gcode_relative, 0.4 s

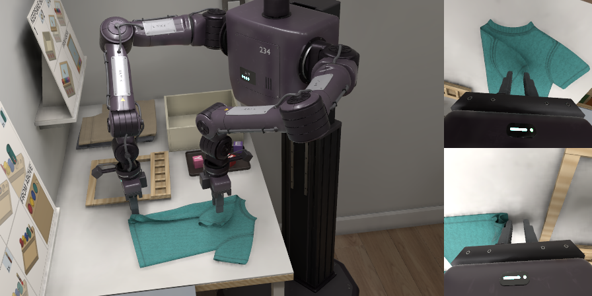R 494 -167 22, 0 0 -100, -47 -88 0, 24. L 360 47 70, -4 -8 -100, 47 88 -9, 24. Base. Camera 1280 1072 1096, -58 -63 -52, -71 70 -5

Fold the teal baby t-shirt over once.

T1 G91 G1 X9.0 Y11.7 Z1.7
